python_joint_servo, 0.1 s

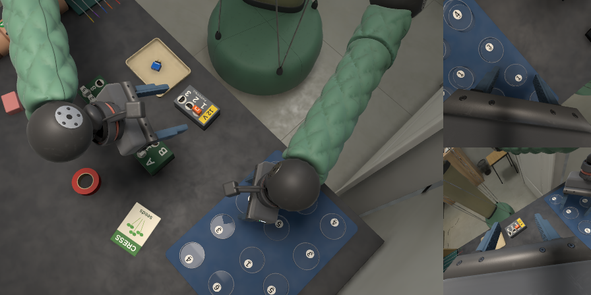R joints 58 27 -59 70 110 -102 96, 820 -98 234, -58 54 -61, 76 63 -17, 72. L joints 37 7 -23 68 36 -93 113, 910 78 51, 1 -31 -95, -100 -3 0, 72. Torso joints 848. Camera 1072 61 881, -30 -7 -95, -24 97 0
right.servo_j([1.008, 0.480, -1.034, 1.228, 1.926, -1.775, 1.676])
right.gripper.move(0.072)
left.servo_j([0.646, 0.120, -0.404, 1.181, 0.632, -1.620, 1.964])
left.gripper.move(0.072)
torso.move(0.848)

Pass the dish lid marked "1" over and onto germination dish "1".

left.servo_j([0.638, 0.115, -0.405, 1.143, 0.625, -1.583, 1.942])
